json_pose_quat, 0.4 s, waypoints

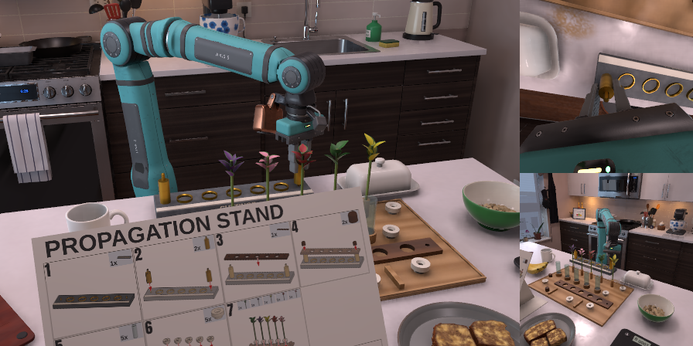R 382 341 77, 0 0 -100, 50 -87 0, 24. Camera 1488 79 582, -90 14 -42, 15 99 -1
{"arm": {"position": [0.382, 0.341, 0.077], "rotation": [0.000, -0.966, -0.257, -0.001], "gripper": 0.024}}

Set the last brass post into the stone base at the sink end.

{"arm": {"position": [0.382, 0.340, 0.070], "gripper": 0.017}}
